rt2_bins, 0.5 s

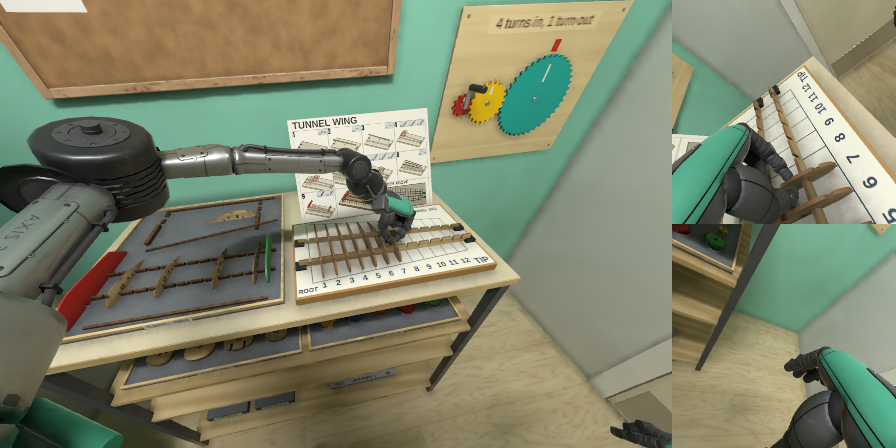R 301 -432 711, 0 0 -100, 100 0 0, 96, tips 15 -12 123, 21 106 124, 4 106 125, -13 107 122, -28 104 102. L 573 12 907, 0 2 -100, -48 88 2, 0, tips 15 -36 124, 16 -57 124, 6 -45 65, -10 -42 57, -22 -41 52. Base. Head 15 30. Camera 155 24 1280, 74 23 -63, 26 -96 -4

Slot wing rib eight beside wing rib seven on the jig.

0 128 128 128 128 128 128 0 128 128 128 128 128 128 128 128 128 128 128 128 128 128 128 128 128 128 128 128 128 245 128 129 129 127 125 128 128 129 133 128 129 133 128 129 133 128 128 128 128 128
